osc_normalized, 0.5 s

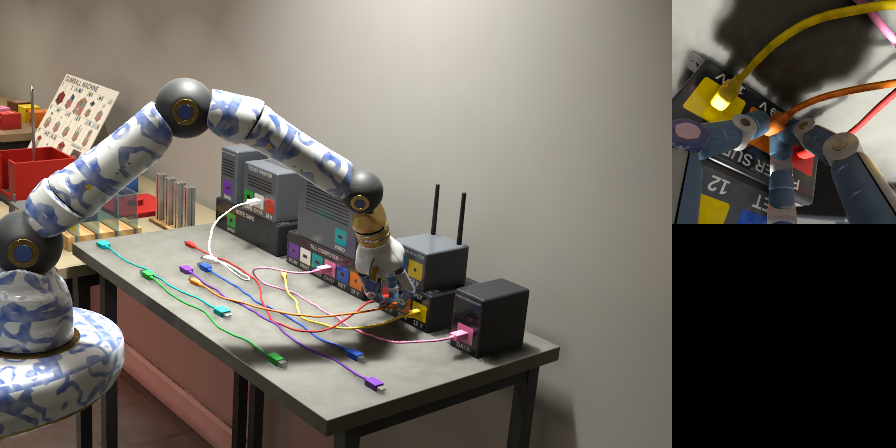R 653 -232 46, 43 8 -90, -20 98 -1, 3, tips 0 -20 144, 2 1 146, -7 1 149. Base. Camera -424 -1420 653, 59 75 -28, 80 -60 6

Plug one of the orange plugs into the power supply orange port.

[0.010, 0.002, -0.005, 0.000, 0.000, 0.000, 0.23, 0.000, 0.018, -0.023, -0.012, -0.008, -0.039, 0.012, -0.010, -0.041, 0.000, 0.000, 0.000]
